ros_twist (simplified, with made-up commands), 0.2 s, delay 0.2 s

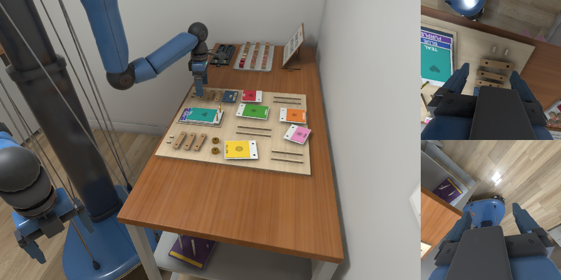R 474 -166 90, 0 0 -100, 0 -100 0, 94. L 126 510 61, 1 0 -100, -64 77 -1, 94. Base. Camera 940 -117 626, -60 48 -64, 66 75 -5

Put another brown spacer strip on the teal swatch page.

right_twist: {linear: {x: 0.000, y: 0.000, z: 0.000}, angular: {x: 0.00, y: 0.00, z: 0.00}}
right_gripper: {position: 0.094}
left_twist: {linear: {x: -0.008, y: -0.002, z: -0.022}, angular: {x: 0.00, y: 0.00, z: 0.00}}
left_gripper: {position: 0.094}
cmd_vel: {linear: {x: 0.000, y: 0.000}, angular: {z: 0.00}}
